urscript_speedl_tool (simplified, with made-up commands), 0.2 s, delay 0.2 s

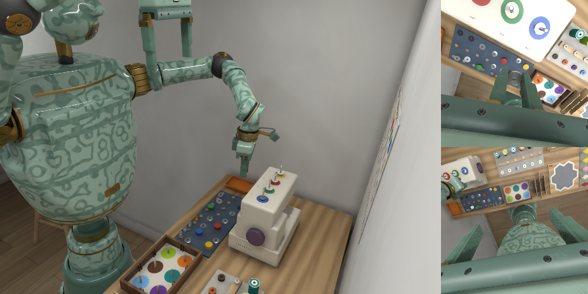R -101 135 669, 5 100 -3, -50 0 -87, 110. L 102 538 861, 0 100 0, -24 0 -97, 21. Base. Camera 847, 2 46 89, 100 -4 0

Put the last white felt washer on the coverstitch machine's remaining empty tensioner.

right: speedl(in_tool([0.000, 0.000, 0.000, 0.00, 0.00, 0.00]), a=5)
right: rq_move(0)
left: speedl(in_tool([0.117, 0.042, 0.067, 0.00, 0.00, 0.00]), a=5)
left: rq_move(213)
set_base([0.000, 0.000, 0.00])
